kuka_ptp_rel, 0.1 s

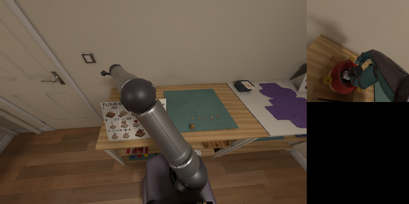R joints -47 43 -23 68 -13 44 51, 644 309 233, 1 0 -100, 99 -17 1, 46, tips 14 16 124, 23 77 125, 6 78 125, -10 41 63, -22 40 56. Torso joints 726. Base. Camera 20 150 758, 65 -5 -76, -8 -100 0

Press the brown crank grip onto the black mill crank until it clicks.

PTP_REL {A1 0.25, A2 -1.33, A3 0.11, A4 -0.37, A5 0.05, A6 1.41, A7 -0.93}
GRIP(43.8)
SET_thumb({thumb_x 0.4, thumb_y 1.7, thumb_z 0.0})
SET_ring({ring_x 0.0, ring_y 0.0, ring_z 1.2})
SET_little({little_x 0.6, little_y -0.7, little_z 2.0})
